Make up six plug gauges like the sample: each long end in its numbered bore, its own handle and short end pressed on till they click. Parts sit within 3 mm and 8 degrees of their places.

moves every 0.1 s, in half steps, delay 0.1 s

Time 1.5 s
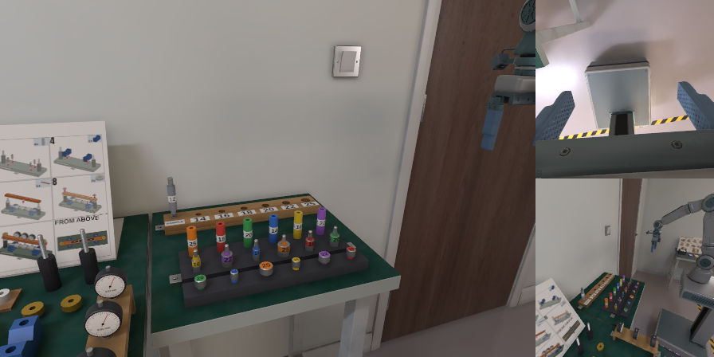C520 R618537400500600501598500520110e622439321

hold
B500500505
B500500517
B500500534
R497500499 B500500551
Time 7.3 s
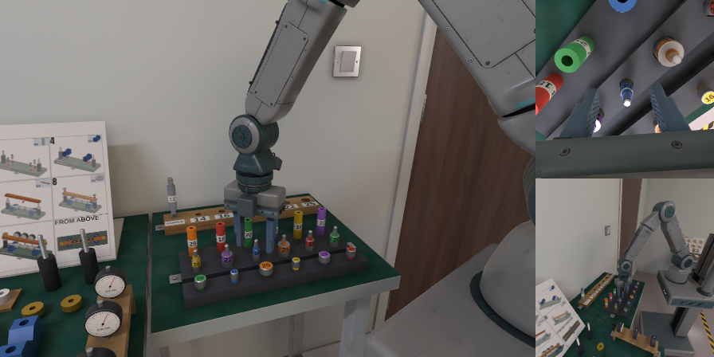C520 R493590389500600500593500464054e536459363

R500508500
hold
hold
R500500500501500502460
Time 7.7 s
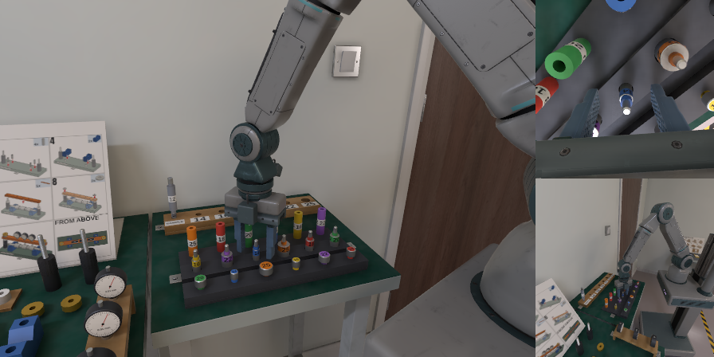C520 R493591389500600500593500464054e535459364

R500500500500500500460
R502500499500500500467
hold
hold
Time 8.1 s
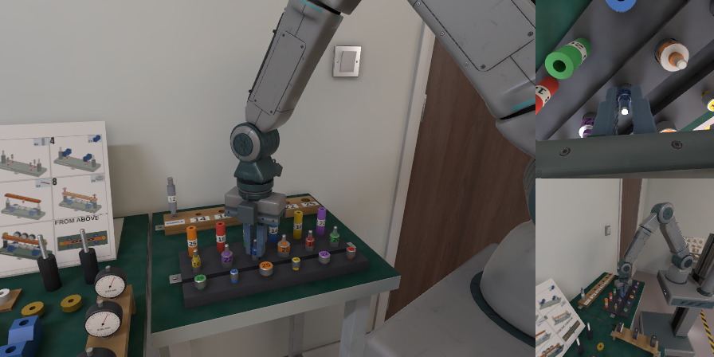C520 R493591389499600500593501464013e535459363

hold
R500486500
R500460500
R492432511
R479414524
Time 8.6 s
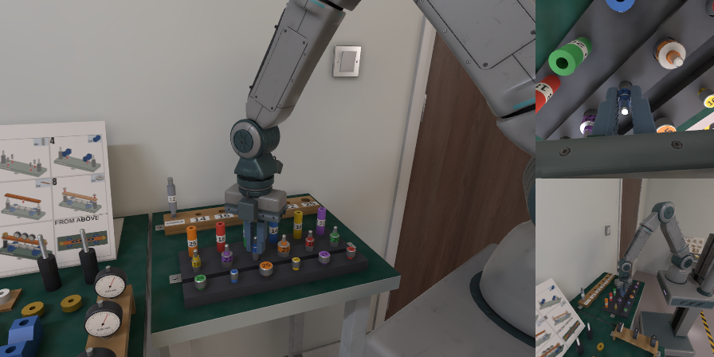C520 R493586389499600500593501464013e539456361

R459420548
R440444567
R428476582
R421498588
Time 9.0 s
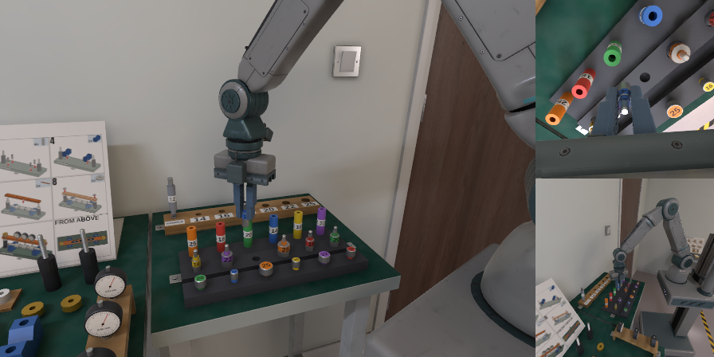C520 R484572399499600500593501464013e538457364

R421510588e453566558
R423518587
R423526587
R422534585
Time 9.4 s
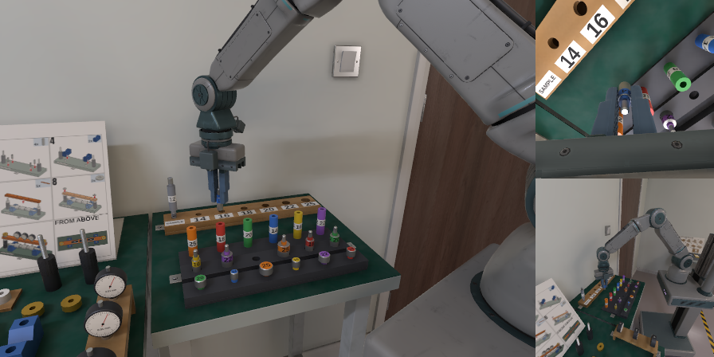C520 R468574417500600500593500464013e528472375

R431538576
R445540564
R464534543
R481528521
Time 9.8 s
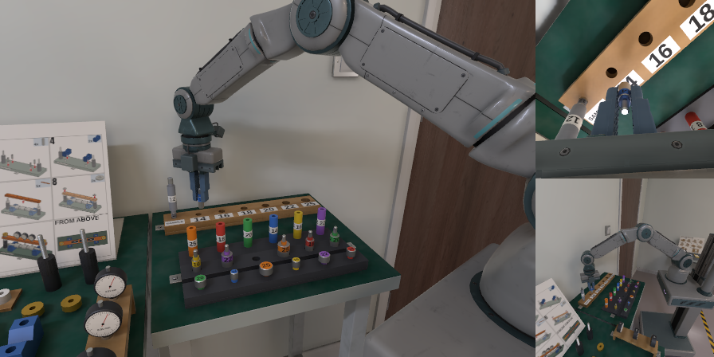C520 R456581431500600500593500464013e520490383

R496516505
R500506500
hold
hold
